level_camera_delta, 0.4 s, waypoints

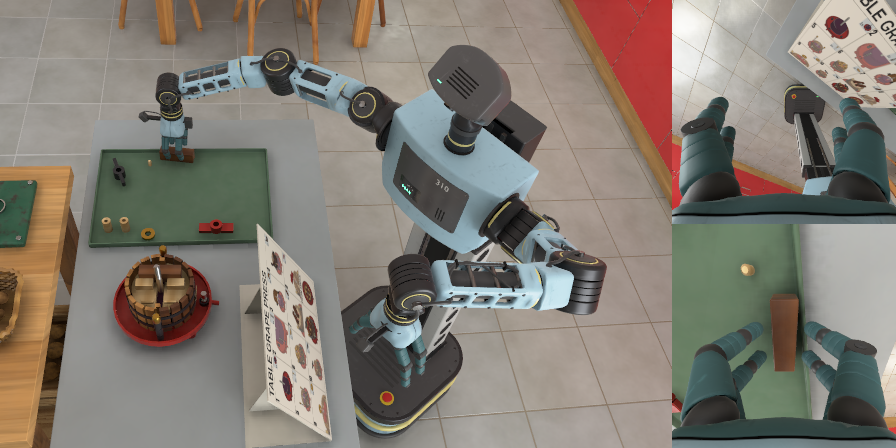R -306 1404 1308, 0 100 0, 3 0 100, 42, tips 18 -29 131, 19 29 131, -19 29 131, -19 -29 131. L 208 1040 525, 0 100 0, -67 0 74, 112, tips 19 66 131, 19 -66 131, -19 -66 131, -19 66 131. Base. Camera 1453, 9 79 60, 99 -11 0

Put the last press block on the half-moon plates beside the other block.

R501508500500500500500t500500500i500501500m500500500r500500500 L501500500500500500500 B500500500
